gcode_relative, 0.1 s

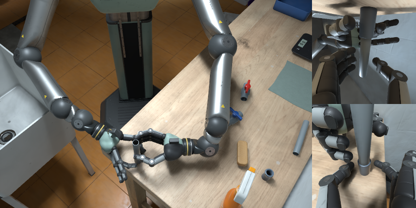R 659 1 27, 49 78 -40, 86 -51 5, 45, tips 0 -32 145, 23 95 136, 0 31 146, -23 94 136. L 661 11 98, -4 -100 1, 100 -4 0, 39, tips 0 29 145, 23 -28 147, 0 -27 147, -23 -27 147. Camera 1068 32 940, -57 5 -82, 9 100 0

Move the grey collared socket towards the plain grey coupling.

T1 G91 G1 X0.0 Y0.0 Z0.0 A0.0 B0.0 C0.0 S46.2
T2 G91 G1 X0.0 Y0.0 Z0.0 A0.0 B0.0 C0.0 S39.4
